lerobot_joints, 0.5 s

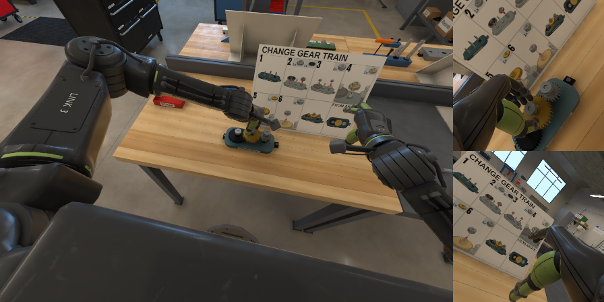R joints 14 56 -21 138 8 -71 56, 474 -267 178, 51 -3 -86, 86 -6 51, 96, tips 15 -12 123, 23 106 124, 6 106 125, -10 40 66, -21 39 60. L joints 92 22 -111 102 49 -55 77, 499 0 75, 0 0 -100, -93 37 0, 33, tips 14 -23 124, 21 -71 126, 4 -71 125, -12 -71 122, -27 -73 109. Torso joints 463. Base. Head 12 58. Camera 90 13 567, 52 11 -85, 21 -98 0
{"right_j1.pos": 14.0, "right_j2.pos": 56.1, "right_j3.pos": -21.0, "right_j4.pos": 137.5, "right_j5.pos": 8.4, "right_j6.pos": -70.6, "right_j7.pos": 56.5, "right_grip.pos": 100, "right_thumb_x.pos": 15.1, "right_thumb_y.pos": -12.3, "right_thumb_z.pos": 123.0, "right_index_x.pos": 23.2, "right_index_y.pos": 105.6, "right_index_z.pos": 124.3, "right_middle_x.pos": 5.9, "right_middle_y.pos": 106.2, "right_middle_z.pos": 125.3, "right_ring_x.pos": -10.0, "right_ring_y.pos": 40.0, "right_ring_z.pos": 66.0, "right_little_x.pos": -21.1, "right_little_y.pos": 39.2, "right_little_z.pos": 59.6, "left_j1.pos": 91.8, "left_j2.pos": 22.0, "left_j3.pos": -111.0, "left_j4.pos": 102.3, "left_j5.pos": 48.6, "left_j6.pos": -55.4, "left_j7.pos": 77.0, "left_grip.pos": 35, "left_thumb_x.pos": 14.4, "left_thumb_y.pos": -22.7, "left_thumb_z.pos": 124.3, "left_index_x.pos": 20.9, "left_index_y.pos": -70.9, "left_index_z.pos": 125.8, "left_middle_x.pos": 4.0, "left_middle_y.pos": -70.8, "left_middle_z.pos": 125.4, "left_ring_x.pos": -12.4, "left_ring_y.pos": -71.2, "left_ring_z.pos": 121.9, "left_little_x.pos": -27.4, "left_little_y.pos": -73.2, "left_little_z.pos": 109.3, "t1.pos": 462.8, "forward.pos": 0.0, "left.pos": 0.0, "turn_left.pos": 0.0, "pan.pos": 12.0, "tilt.pos": 58.1}

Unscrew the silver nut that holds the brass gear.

{"right_j1.pos": 13.7, "right_j2.pos": 56.0, "right_j3.pos": -21.0, "right_j4.pos": 137.4, "right_j5.pos": 8.1, "right_j6.pos": -70.4, "right_j7.pos": 56.6, "right_grip.pos": 100, "right_thumb_x.pos": 14.9, "right_thumb_y.pos": -11.9, "right_thumb_z.pos": 123.1, "right_index_x.pos": 23.1, "right_index_y.pos": 105.7, "right_index_z.pos": 124.2, "right_middle_x.pos": 6.0, "right_middle_y.pos": 106.3, "right_middle_z.pos": 125.3, "right_ring_x.pos": -10.0, "right_ring_y.pos": 40.0, "right_ring_z.pos": 65.9, "right_little_x.pos": -21.5, "right_little_y.pos": 39.4, "right_little_z.pos": 59.3, "left_j1.pos": 97.5, "left_j2.pos": 23.7, "left_j3.pos": -119.5, "left_j4.pos": 93.1, "left_j5.pos": 88.2, "left_j6.pos": -26.8, "left_j7.pos": 11.8, "left_grip.pos": 35, "left_thumb_x.pos": 14.6, "left_thumb_y.pos": -22.8, "left_thumb_z.pos": 124.3, "left_index_x.pos": 21.5, "left_index_y.pos": -71.0, "left_index_z.pos": 125.9, "left_middle_x.pos": 4.0, "left_middle_y.pos": -71.2, "left_middle_z.pos": 125.4, "left_ring_x.pos": -12.4, "left_ring_y.pos": -70.8, "left_ring_z.pos": 121.8, "left_little_x.pos": -27.4, "left_little_y.pos": -73.3, "left_little_z.pos": 109.3, "t1.pos": 464.4, "forward.pos": 0.3, "left.pos": -0.1, "turn_left.pos": 0.0, "pan.pos": 12.0, "tilt.pos": 58.1}
